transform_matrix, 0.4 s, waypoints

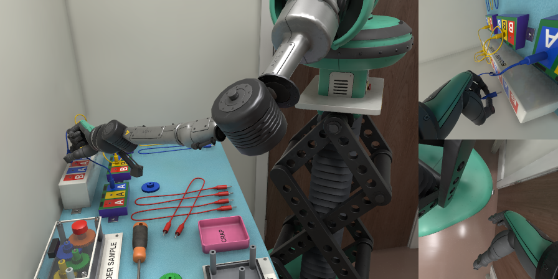R -21 -270 450, -68 -6 -73, 73 -6 -68, 96, tips 15 -12 123, 21 106 124, 4 106 125, -13 107 122, -28 104 102. L 577 406 920, 80 43 -42, -49 87 -5, 1, tips 18 -35 106, 19 -56 108, 6 -45 63, -10 -43 56, -22 -42 51. Base. Camera -103 953 1319, 40 -81 -42, -90 -43 -3
right matrix: 0.004 0.733 -0.681 -0.021 0.997 -0.059 -0.057 -0.270 -0.081 -0.678 -0.730 0.450; gripper: 0.096; thumb: 0.015 -0.012 0.123; index: 0.021 0.106 0.124; middle: 0.004 0.106 0.125; ring: -0.013 0.107 0.122; little: -0.028 0.104 0.102
left matrix: -0.350 -0.489 0.799 0.577 -0.244 0.871 0.426 0.406 -0.904 -0.046 -0.424 0.920; gripper: 0.001; thumb: 0.018 -0.035 0.106; index: 0.019 -0.056 0.108; middle: 0.006 -0.045 0.063; ring: -0.010 -0.043 0.056; little: -0.022 -0.042 0.051
base: 0.000 0.000 0.000

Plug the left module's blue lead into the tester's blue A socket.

right matrix: 0.004 0.733 -0.681 -0.021 0.997 -0.058 -0.057 -0.270 -0.081 -0.678 -0.731 0.450
left matrix: -0.351 -0.489 0.798 0.577 -0.245 0.871 0.426 0.405 -0.904 -0.046 -0.426 0.917; gripper: 0.000; thumb: 0.019 -0.040 0.104; index: 0.019 -0.052 0.105; ring: -0.011 -0.043 0.056; little: -0.022 -0.041 0.052
